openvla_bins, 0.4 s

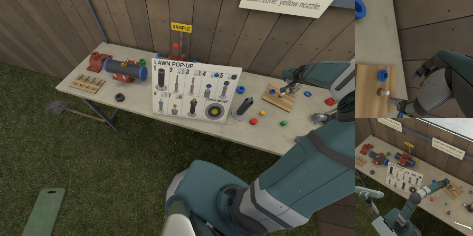R 579 -178 666, 56 37 74, -5 -88 48, 31, tips 15 15 125, 15 79 125, 6 43 74. Base. Camera 658, 0 -48 -88

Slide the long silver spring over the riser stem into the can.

198 109 152 127 136 139 83 128 128 128 128 128 128 128 128 128 128 128 128
